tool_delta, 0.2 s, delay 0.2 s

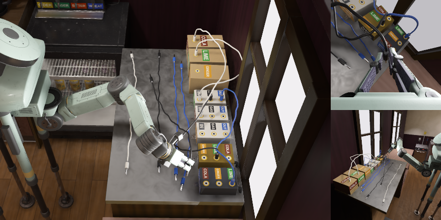R 112 1267 874, 57 80 19, 65 -29 -70, 15. Base. Camera 1433, 2 74 67, 100 -3 0

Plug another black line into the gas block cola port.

R491525528512529514485 B500500500
